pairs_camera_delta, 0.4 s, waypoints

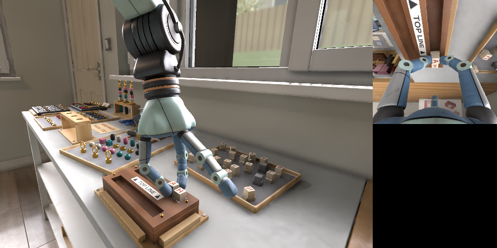R -18 105 335, 14 99 7, 97 -15 21, 81, tips 0 -15 148, 13 11 148, -97 56 127. Base. Camera 1003, 2 -97 -25

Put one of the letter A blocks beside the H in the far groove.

position x=+3 y=+1 z=-5 rotation rx=+6.1 ry=+0.1 rz=+0.6 grip=-1 thumb thumb_x=+0 thumb_y=-1 thumb_z=-1 index index_x=+0 index_y=+0 index_z=+0 middle middle_x=+0 middle_y=+0 middle_z=-1 | base forward=+0 left=+0 turn_left=+0.0
